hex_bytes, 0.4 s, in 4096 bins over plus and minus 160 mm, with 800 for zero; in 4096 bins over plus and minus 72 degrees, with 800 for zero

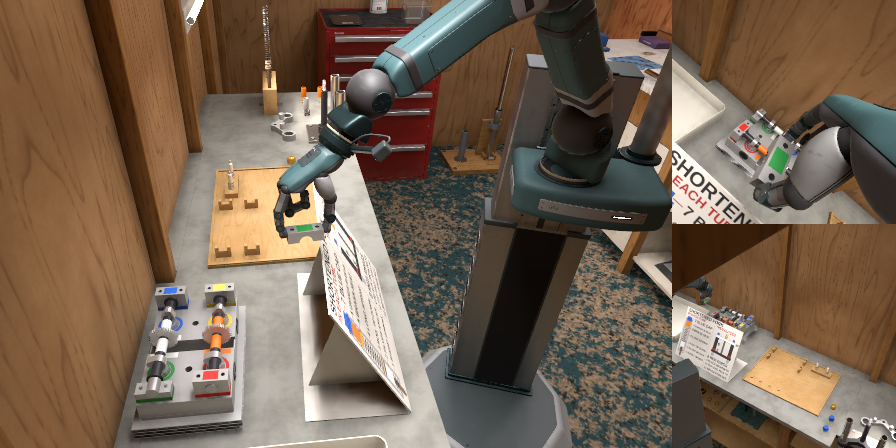R -40 483 667, 4 99 -14, -97 0 -25, 36, tips 16 13 124, 15 84 125, 7 45 62. Base. Camera 846, 1 58 81, 100 -2 0

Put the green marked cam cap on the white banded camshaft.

8017FB7FA800800800C74800800800800800800800800800D667736AF
